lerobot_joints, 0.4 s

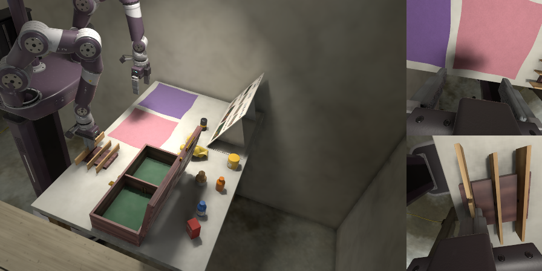R joints -36 37 49 114 0 -20 -54, 225 -70 57, 1 1 -100, 100 0 1, 5. L joints 19 14 27 128 1 10 -20, 303 270 210, 1 0 -100, -1 -100 0, 94. Torso joints 820. Base. Camera 958 -878 1060, -19 73 -66, 93 34 11
{"right_j1.pos": -35.7, "right_j2.pos": 37.0, "right_j3.pos": 48.6, "right_j4.pos": 113.6, "right_j5.pos": -0.3, "right_j6.pos": -19.9, "right_j7.pos": -53.8, "right_grip.pos": 5, "left_j1.pos": 18.6, "left_j2.pos": 14.2, "left_j3.pos": 26.9, "left_j4.pos": 128.4, "left_j5.pos": 0.8, "left_j6.pos": 10.0, "left_j7.pos": -19.9, "left_grip.pos": 100, "t1.pos": 820.0, "forward.pos": 0.0, "left.pos": 0.0, "turn_left.pos": 0.0}

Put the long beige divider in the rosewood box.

{"right_j1.pos": -28.2, "right_j2.pos": 28.8, "right_j3.pos": 43.7, "right_j4.pos": 118.9, "right_j5.pos": -1.0, "right_j6.pos": -11.8, "right_j7.pos": -60.6, "right_grip.pos": 0, "left_j1.pos": 18.5, "left_j2.pos": 14.2, "left_j3.pos": 26.9, "left_j4.pos": 128.4, "left_j5.pos": 0.7, "left_j6.pos": 10.0, "left_j7.pos": -19.9, "left_grip.pos": 100, "t1.pos": 820.0, "forward.pos": 0.0, "left.pos": 0.0, "turn_left.pos": 0.0}
